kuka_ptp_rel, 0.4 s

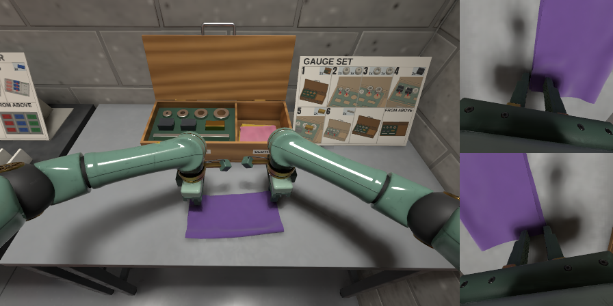R joints 51 25 -68 87 86 -109 -3, 455 -130 23, 0 -1 -100, 100 4 -1, 26. L joints 63 23 -86 87 90 -96 2, 446 93 21, 0 0 -100, -100 3 0, 26. Torso joints 390. Base. Head 0 50. Camera 126 0 603, 64 0 -77, 0 -100 0

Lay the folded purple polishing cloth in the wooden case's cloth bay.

R: PTP_REL {A1 1.69, A2 -2.81, A3 0.83, A4 -6.71, A5 -0.45, A6 1.40, A7 -4.39}
L: PTP_REL {A1 0.63, A2 -1.69, A3 1.36, A4 -6.32, A5 0.72, A6 0.99, A7 -5.31}
